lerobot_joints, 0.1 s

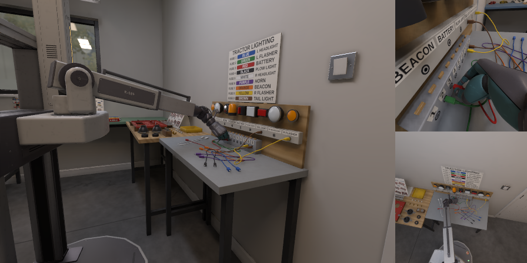R joints -30 78 227 -47 -63 141, 800 291 824, 60 23 -77, 21 -97 -13, 0, tips 16 39 121, 16 59 122, 7 32 70, -8 29 64, -17 31 56. Torso joints 634. Base. Camera 334 -853 1074, 23 96 -17, 97 -23 2
{"j1.pos": -30.4, "j2.pos": 77.7, "j3.pos": 227.2, "j4.pos": -46.6, "j5.pos": -62.8, "j6.pos": 141.1, "grip.pos": 0, "thumb_x.pos": 16.3, "thumb_y.pos": 39.0, "thumb_z.pos": 121.3, "index_x.pos": 16.1, "index_y.pos": 59.4, "index_z.pos": 121.7, "middle_x.pos": 6.7, "middle_y.pos": 32.5, "middle_z.pos": 69.6, "ring_x.pos": -7.8, "ring_y.pos": 28.8, "ring_z.pos": 63.7, "little_x.pos": -17.0, "little_y.pos": 31.2, "little_z.pos": 56.3, "t1.pos": 633.7, "forward.pos": 0.0, "left.pos": 0.0, "turn_left.pos": 0.0}

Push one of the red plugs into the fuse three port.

{"j1.pos": -30.4, "j2.pos": 77.7, "j3.pos": 232.0, "j4.pos": -46.7, "j5.pos": -62.7, "j6.pos": 141.1, "grip.pos": 0, "thumb_x.pos": 19.7, "thumb_y.pos": 63.5, "thumb_z.pos": 109.3, "index_x.pos": 21.2, "index_y.pos": 33.9, "index_z.pos": 111.7, "middle_x.pos": 6.7, "middle_y.pos": 32.5, "middle_z.pos": 69.8, "ring_x.pos": -8.1, "ring_y.pos": 29.0, "ring_z.pos": 62.2, "little_x.pos": -16.1, "little_y.pos": 31.3, "little_z.pos": 56.9, "t1.pos": 633.6, "forward.pos": 0.1, "left.pos": 0.0, "turn_left.pos": 0.0}
